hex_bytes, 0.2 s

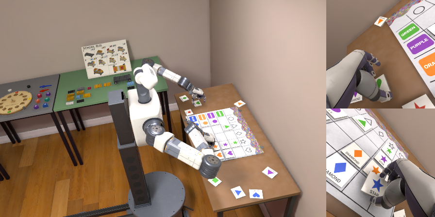R 133 1426 1340, 2 100 -6, 95 0 31, 35, tips 15 12 125, 15 80 125, 6 43 71, -10 41 63, -21 39 57. L 116 1419 1804, -1 100 0, -97 -1 -23, 50, tips 15 -3 125, 15 -92 125, 6 -43 74, -10 -40 66, -21 -39 59. Base. Camera 1474, -7 63 78, 99 11 0

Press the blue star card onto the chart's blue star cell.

88E76B85F80E80490FAA98008008008008008008008008008008008008008008006B67FA8558178027F57AE800800800800800800800800800800800800800800800800800800
